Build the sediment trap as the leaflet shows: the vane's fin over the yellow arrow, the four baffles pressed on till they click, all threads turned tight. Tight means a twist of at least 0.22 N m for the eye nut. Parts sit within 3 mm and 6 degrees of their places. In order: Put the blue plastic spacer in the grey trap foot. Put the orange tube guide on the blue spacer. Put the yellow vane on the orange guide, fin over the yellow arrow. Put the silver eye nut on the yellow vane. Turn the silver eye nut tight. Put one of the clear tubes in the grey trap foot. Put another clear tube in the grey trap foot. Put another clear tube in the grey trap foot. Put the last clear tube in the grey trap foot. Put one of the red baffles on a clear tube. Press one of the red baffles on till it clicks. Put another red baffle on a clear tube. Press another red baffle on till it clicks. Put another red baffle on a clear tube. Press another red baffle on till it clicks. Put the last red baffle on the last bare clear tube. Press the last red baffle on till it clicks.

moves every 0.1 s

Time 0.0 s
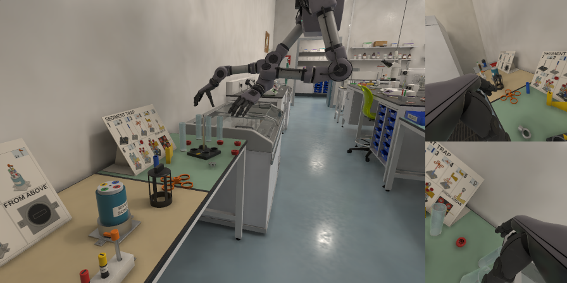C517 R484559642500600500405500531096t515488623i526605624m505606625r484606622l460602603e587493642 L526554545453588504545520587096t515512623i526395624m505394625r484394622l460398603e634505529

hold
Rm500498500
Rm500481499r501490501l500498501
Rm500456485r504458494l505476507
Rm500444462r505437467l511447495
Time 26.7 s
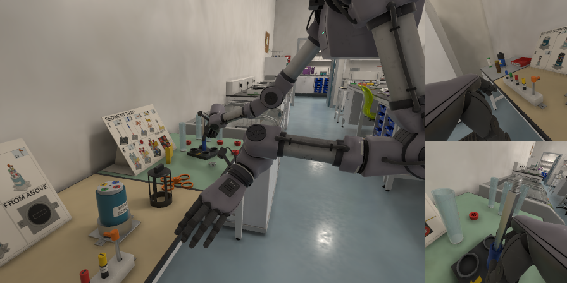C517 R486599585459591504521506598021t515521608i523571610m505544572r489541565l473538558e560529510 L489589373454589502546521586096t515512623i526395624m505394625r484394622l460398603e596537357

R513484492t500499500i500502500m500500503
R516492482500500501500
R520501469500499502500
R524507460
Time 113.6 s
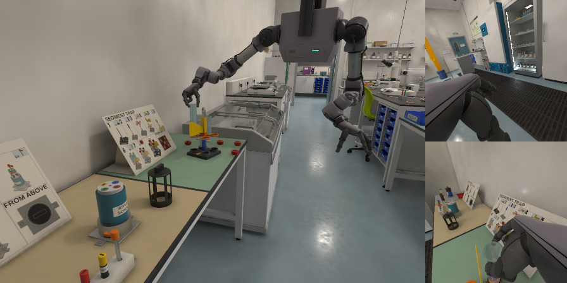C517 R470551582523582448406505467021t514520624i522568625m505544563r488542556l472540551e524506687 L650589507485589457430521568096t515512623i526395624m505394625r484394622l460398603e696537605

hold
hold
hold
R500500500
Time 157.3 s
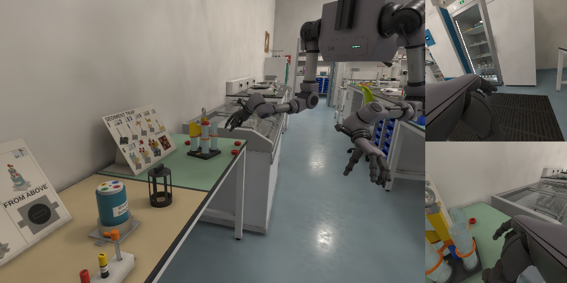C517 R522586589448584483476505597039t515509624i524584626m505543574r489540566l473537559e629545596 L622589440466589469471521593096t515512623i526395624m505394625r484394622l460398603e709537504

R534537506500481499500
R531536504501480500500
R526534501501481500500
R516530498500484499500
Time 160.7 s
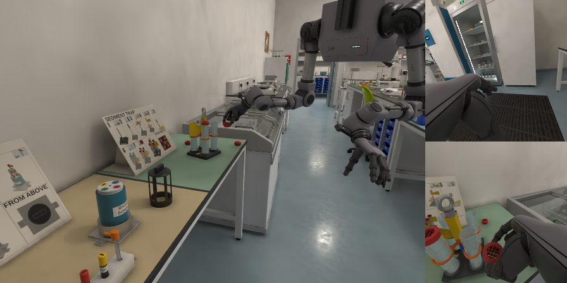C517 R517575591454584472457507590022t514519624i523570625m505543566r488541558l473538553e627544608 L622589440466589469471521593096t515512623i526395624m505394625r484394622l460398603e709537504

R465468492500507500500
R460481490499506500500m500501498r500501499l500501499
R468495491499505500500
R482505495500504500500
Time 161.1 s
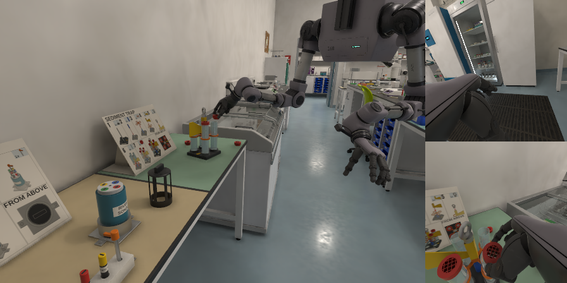C517 R502566587452584475464508593023t514519624i523570625m505544563r488542556l472539552e611544600 L621589440466589469471521593096t515512623i526395624m505394625r484394622l460398603e709537504

R493508498
R497504499
hold
hold
hold
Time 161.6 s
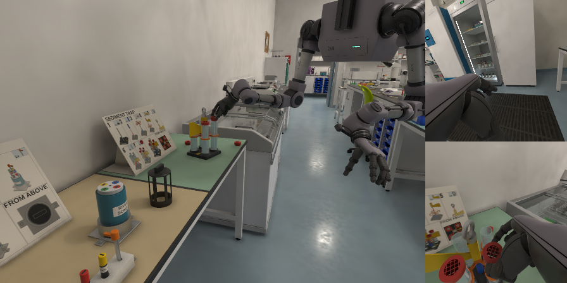C517 R500568587452584476466508594023t514519624i523570625m505544563r488542556l472540551e609543598 L621589440466589469471521593096t515512623i526395624m505394625r484394622l460398603e709537504

R499501501499500499500
R498502501
R498503501
R499505500
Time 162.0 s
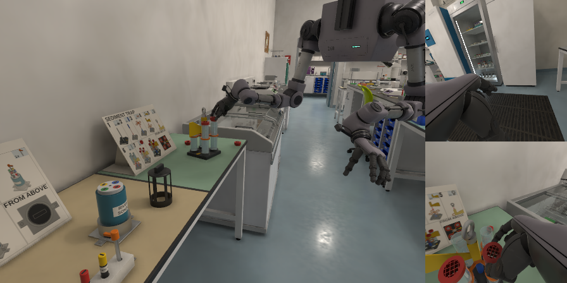C517 R500569587452584475466509594023t514519624i523570625m505544563r488542556l472540551e608543599 L621589440466589469471521593096t515512623i526395624m505394625r484394622l460398603e709537504

R500506500t504515497m500501500r500501500l500501499
R500505500
hold
R500501500
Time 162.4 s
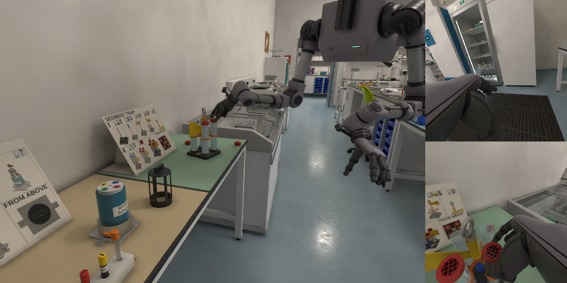C517 R500571587452584475466509594023t516519624i523570625m505545563r488543556l472540551e608543599 L621589440466589469471521593096t515512623i526395624m505394625r484394622l460398603e709537504

hold
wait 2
R502501499t501508499i499492498
R503502497t499500500i500499500
Rt500499500i500501500
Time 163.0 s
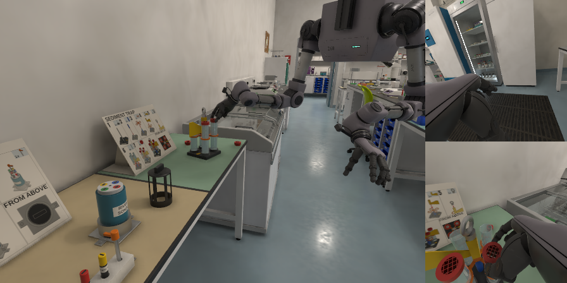C517 R500572587452584475466509594024t515518624i523571626m505545563r488543556l472540551e609543598 L621589440466589469471521593096t515512623i526395624m505394625r484394622l460398603e709537504

hold
Rt501499500i500500499
R501499500t500498500
R501493500t500496500i500503500
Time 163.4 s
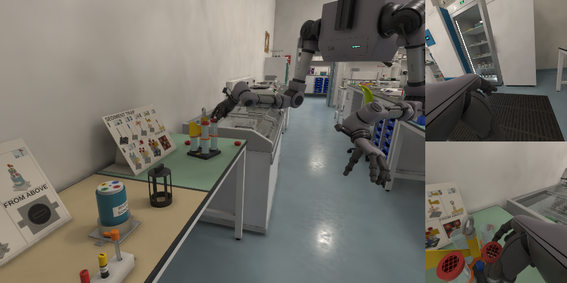C517 R500571586452584475466509594027t516517624i523573625m505545563r488543556l472540551e609543598 L621589440466589469471521593096t515512623i526395624m505394625r484394622l460398603e709537504

R500487500t499502500i500502500m500498512r501497510l501497509
R499488500t499507500
R499493500t500511500i500501500
Rt500502500i500498500m500501502
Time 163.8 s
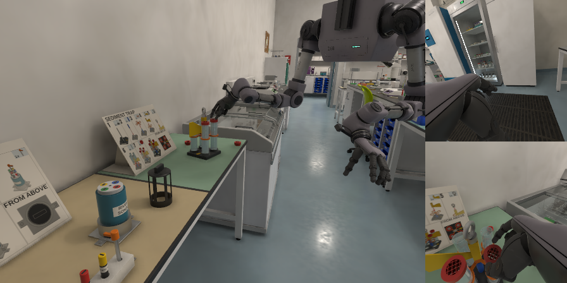C517 R500567586452584475466509594022t515522624i523575625m505543574r489540565l473537559e608543598 L621589440466589469471521593096t515512623i526395624m505394625r484394622l460398603e709537504

Rt501505499i500492499m500500499r500500499l500500499
Rt500501500i500498500m500501500r500500501l500500501
Rt500503500i500497500l500500501
Rt500502501i500498501m500500501r500500501l500500501
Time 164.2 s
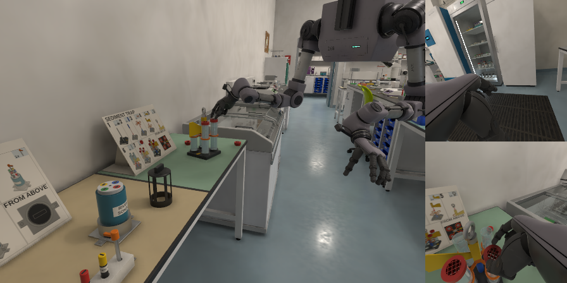C517 R500567586452584475466509594017t515525624i523570625m505544574r489540566l473537560e608543598 L621589440466589469471521593096t515512623i526395624m505394625r484394622l460398603e709537504

Rt500503500
R500504500i500496500
R500509500i500498500
R501513500500500499500t500507498i499493498m500500498r500500498l500500498
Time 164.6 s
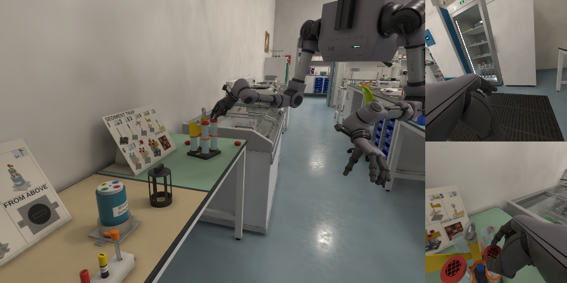C517 R500568587452584475466508594013t515527624i522567625m505543575r489540566l473537560e608543598 L621589440466589469471521593096t515512623i526395624m505394625r484394622l460398603e709537504

R502516499t501512497i499488497m500500497r500500497l500500497
R503517499t501514496i499488496m500500497r500500497
R504515498i499490497m500500497r500500498l500500498
R504507498t501509498i500495499m500500499l500500499
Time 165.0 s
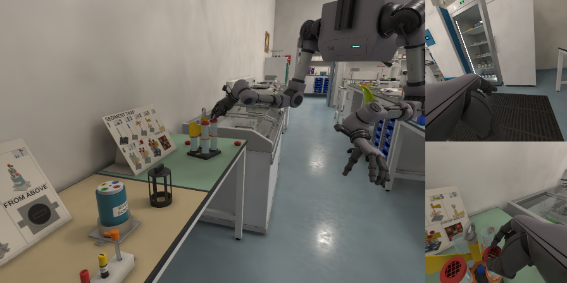C517 R500569587451584475466508594009t516529624i522561623m505544571r489540563l473537557e609543598 L621589440466589469471521593096t515512623i526395624m505394625r484394622l460398603e709537504

R504499498t500496500i501508502m500500502r500500502l500500502
R502496500t498485501i502519503m500500504r500500503l500500503
Rt498482502i502519503m500500503r500500503
Rt499489500i501514501
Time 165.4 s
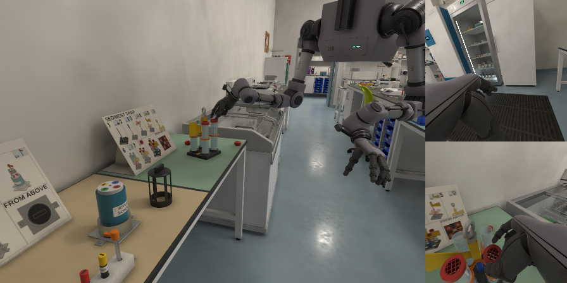C517 R500568586453585475466509594028t515517625i523577626m505543574r489540566l473537559e608543598 L621589440466589469471521593096t515512623i526395624m505394625r484394622l460398603e709537504

R500499500t500496500i500504500
hold
Ri500499500
Ri500499500
R500502500
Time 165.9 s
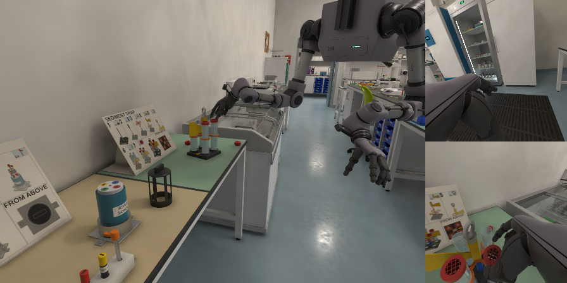C517 R501568586453585475466509594031t515515624i523578626m505543574r489540566l473537559e608543598 L621589440466589469471521593096t515512623i526395624m505394625r484394622l460398603e709537504

R500507500
R500512500
R500510500
R500506500
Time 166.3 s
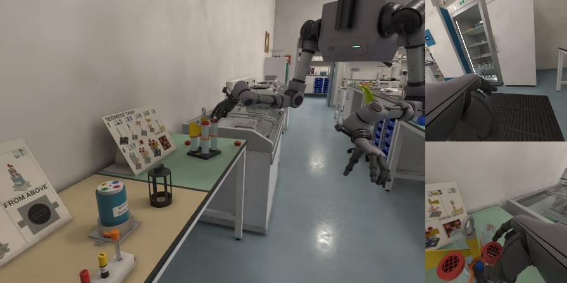C517 R500571586453585475466509594031t515515624i523578626m505543574r489540566l473537559e609543598 L621589440466589469471521593096t515512623i526395624m505394625r484394622l460398603e709537504

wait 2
Rt500502500i500498500
Rt500505500i499495500
hold
Rt500504500i500495500
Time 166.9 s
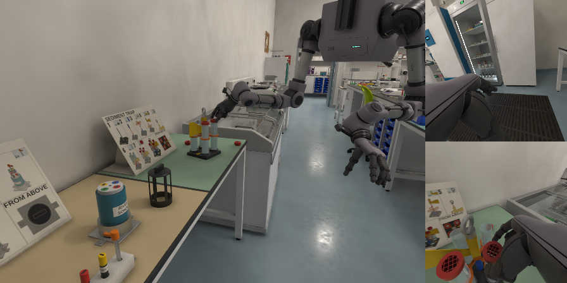C517 R500572586453585475466509594026t515518624i523575626m505543574r489540566l473537559e609543598 L621589440466589469471521593096t515512623i526395624m505394625r484394622l460398603e709537504

Rt500504500i500498500
Ri500501500
Rt501500500i500498500
Rt500505499i499492499m500500499r500500499l500500499
Rt501510498i499486497m500500497r500500497l500500497
Rt501514497i499485496
Rm500500497r500500497
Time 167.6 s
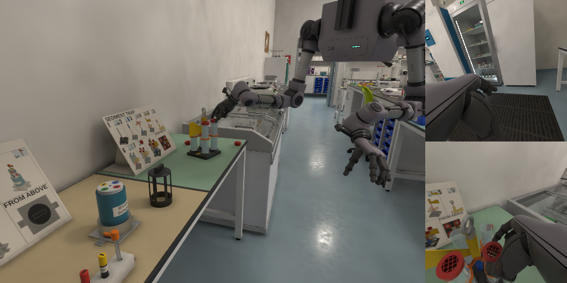C517 R500572586453585475466509594022t515521624i523572625m505544572r489540564l473537557e609543598 L621589440466589469471521593096t515512623i526395624m505394625r484394622l460398603e709537504

R500498500t502514497i499486497m500500497r500500497l500500498
R500495500m500500497l500500498
R500493500m500500497r500500497l500500498
R500493500i499485497m500500497r500501497l500500498
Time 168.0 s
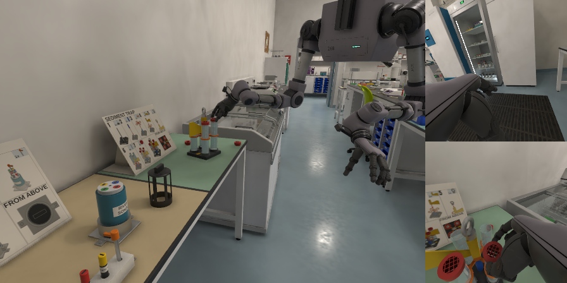C517 R501570586453585475466509594021t514521624i523572626m505544568r489540560l473537555e609543598 L621589440466589469471521593096t515512623i526395624m505394625r484394622l460398603e709537504

hold
R500498500m500500497r500501497l500501498
hold
hold
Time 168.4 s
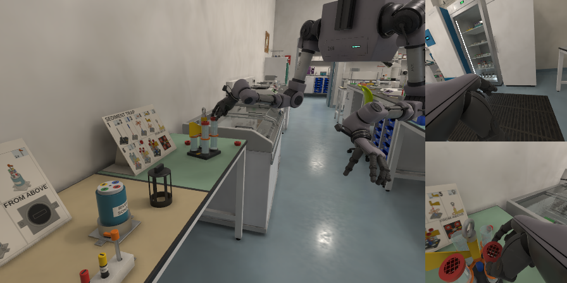C517 R501569586453585475466509594021t514521624i523572626m505544565r488541557l473538553e608543598 L621589440466589469471521593096t515512623i526395624m505394625r484394622l460398603e709537504

R500503500i499485496m500501498r500501499l500501499
R500506500
R500506500
R500505500t502511498i499489497l500501499
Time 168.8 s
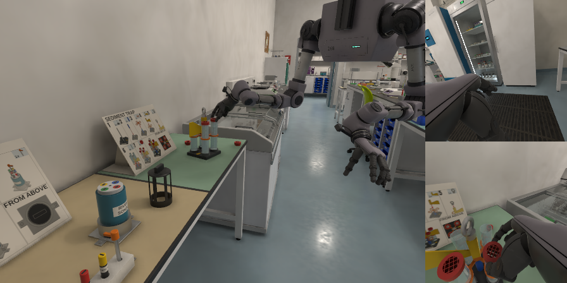C517 R500571586453585475466509594022t514521624i523572626m505545563r488542556l472539552e609543598 L621589440466589469471521593096t515512623i526395624m505394625r484394622l460398603e709537504

Rt501504500i500496500l500500499
R500502500t500499500i500501500m500500501l500499500
Rl500499501
Rt500499500i500501500
hold
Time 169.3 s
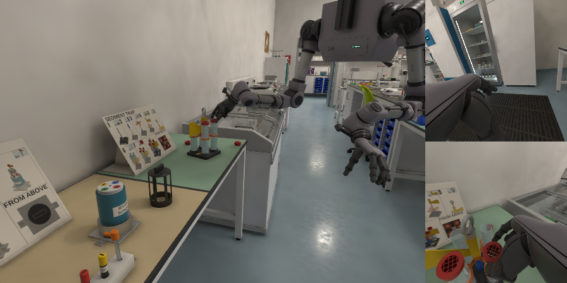C517 R500572586453585475466509594025t514519624i523574626m505545564r488542556l473539552e609543598 L621589440466589469471521593096t515512623i526395624m505394625r484394622l460398603e709537504

Rt500497500i500503500
Rt501494500i501507500m500499503r500499503l500500502
Rt501494500m500499506r500498506l500499505
Rm500500506r500497507
Rt501500500i500499500m500500506r500499506l500499505
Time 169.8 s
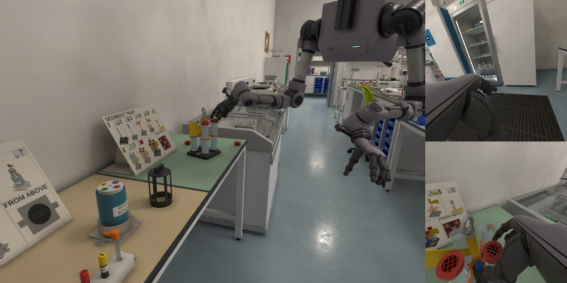C517 R500572586453585475466509594034t515513624i524580626m505544569r489540561l473538556e609543598 L621589440466589469471521593096t515512623i526395624m505394625r484394622l460398603e709537504

R504493502t500497500i500502500m500500505r500500504
R509485504t500496500i500503500
R516488511500502500500r500500502l500500501
R522499517500504500500
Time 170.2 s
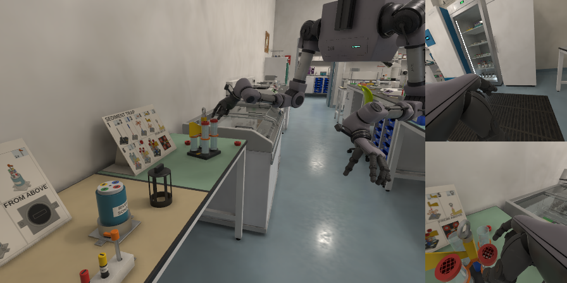C517 R504568589453585476467509594038t515510624i524583626m505544574r489540565l473537559e611544601 L621589440466589469471521593096t515512623i526395624m505394625r484394622l460398603e709537504

R527514524501505501500
R531525529501505501500
R533531531501506500500
R533533530501508500500
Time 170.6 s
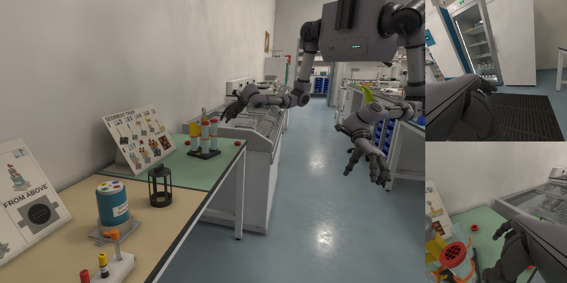C517 R516576600450585480475508596039t515510624i524583626m505544574r489540566l473537559e624543611 L622589440466589469471521593096t515512623i526395624m505394625r484394622l460398603e709537504

R533533530501508500500
R535533530501507500500
R536532532501505500500
R536532531501504500500
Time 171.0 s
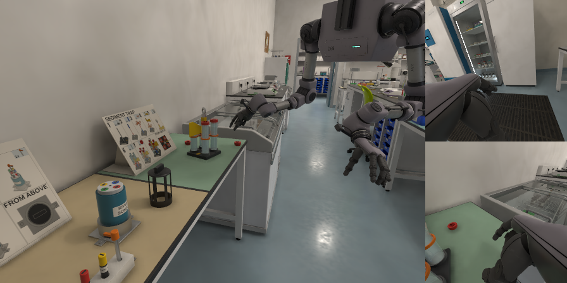C517 R530590613448585486484506599039t515510624i524583626m505544574r489540566l473537559e636540620 L621589440466589469471521593096t515512623i526395624m505394625r484394622l460398603e709537504

R534531531501504500500
R531530528501504500500
R524527523501504500500
R515522516501503500500
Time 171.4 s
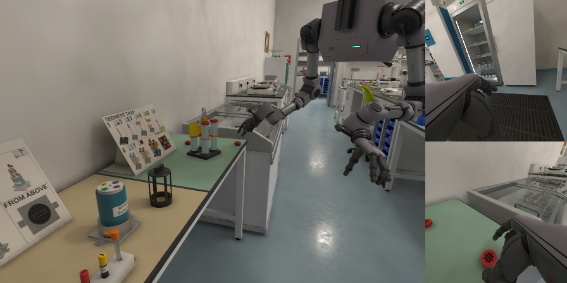C517 R543602625448585491490505599039t515510624i524583626m505544574r489540566l473537559e644535627 L622589440466589469471521593096t515512623i526395624m505394625r484394622l460398603e709537504

R507514508500502500500
R503506503
R501502501
hold
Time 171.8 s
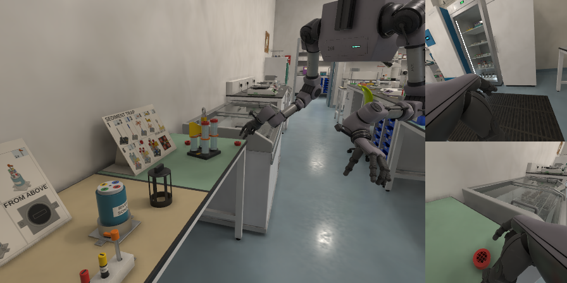C517 R545606627447585492492505600039t515510624i524583626m505544574r489540566l473537559e645535627 L621589440466589469471521593096t515512623i526395624m505394625r484394622l460398603e709537504

hold
hold
R494507499
R489515498501500499500t500503500i500499500
R486521497t500506500i500496500
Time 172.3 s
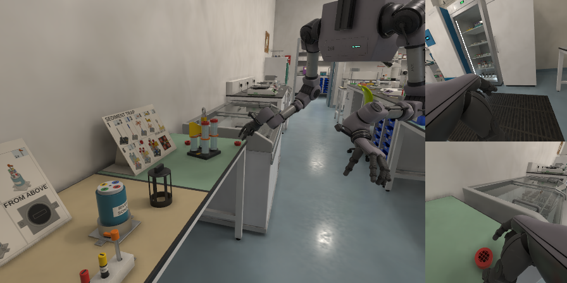C517 R543609627448585492492504600039t515510624i524583626m505544574r489540566l473537559e642537625 L622589440466589469471521593096t515512623i526395624m505394625r484394622l460398603e709537504

R487521497
R490517498t500504500i500495500
R493511499i499495500
Rt500502500i499495500
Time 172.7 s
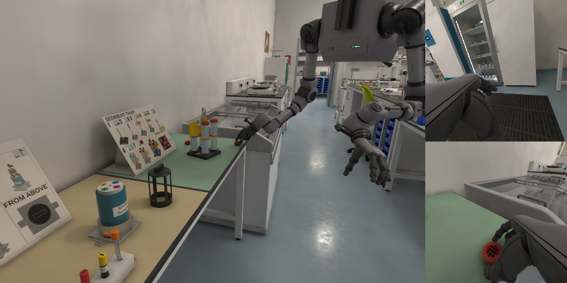C517 R538616626448585492492504600030t515515624i523578626m505544574r489540566l473537559e636539621 L621589440466589469471521593096t515512623i526395624m505394625r484394622l460398603e709537504

Rt500503500i499494500
Rt500504500i499494500
R500500500t500504500i499494500
Rt500499500i500498499
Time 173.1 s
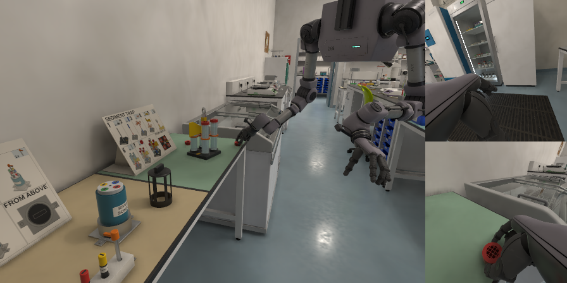C517 R538616626448585492492504600025t515518624i523572626m505544574r489540566l473537559e636540621 L621589440466589469471521593096t515512623i526395624m505394625r484394622l460398603e709537504

Rt500505499i499493498r500500499
R500499499t501511498i499489497m500500497r500500497l500500498
R499492499t501516497i499486496
R496483500499501501500m500500497r500500497l500500497
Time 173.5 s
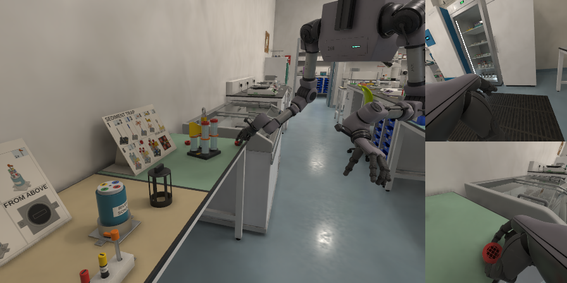C517 R538615625448585492492504600023t514519624i523570625m505544572r489540564l473537558e636539621 L621589440466589469471521593096t515512623i526395624m505394625r484394622l460398603e709537504

R486477501t502515498i499486497m500500497r500500497
R477476500499501501500t503514498m500500497l500500498
R472477497498501501500m500500497r500500497l500500498
R476482497498501501500
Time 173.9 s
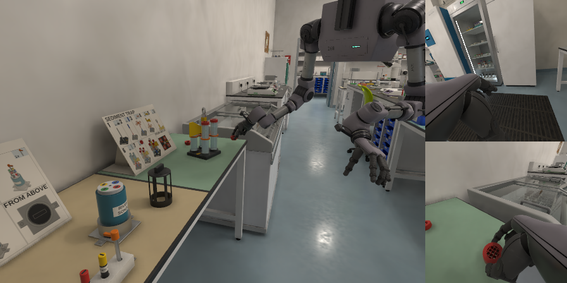C517 R530606625447584491493506600023t514519624i523570626m505544568r489540561l473537555e632539624 L621589440466589469471521593096t515512623i526395624m505394625r484394622l460398603e709537504

R487490498m500500497r500501497l500500498
R495496499
Rm500500497r500501498l500501498
hold
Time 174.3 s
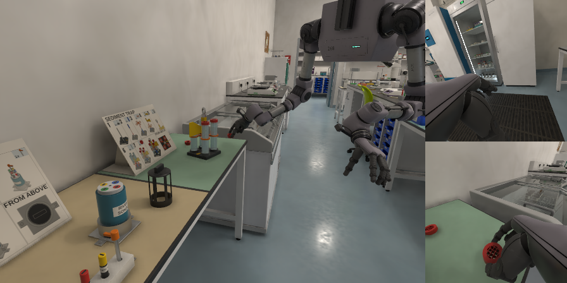C517 R527603625446584491493507600023t514519624i523570626m505544565r488541557l473538553e629539624 L621589440466589469471521593096t515512623i526395624m505394625r484394622l460398603e709537504

Rt504514498m500501498r500501498l500501498 B500499501
B497496505
B492490512
Rr500501500l500501499 B485483521
